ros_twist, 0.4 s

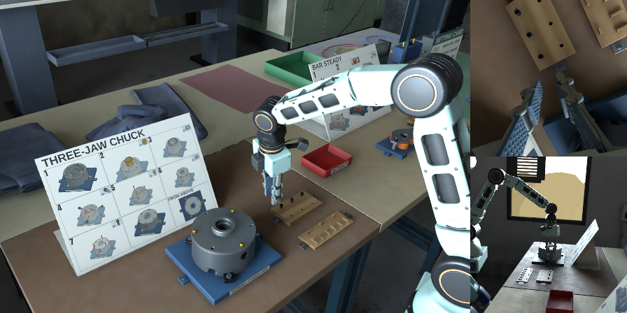R 517 -89 97, 3 -21 -98, -90 42 -12, 24. Camera 69 690 805, 50 -67 -55, -79 -61 3

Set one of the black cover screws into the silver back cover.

twist: {linear: {x: -0.002, y: -0.100, z: -0.062}, angular: {x: 0.47, y: 0.03, z: -0.62}}
gripper: {position: 0.024}
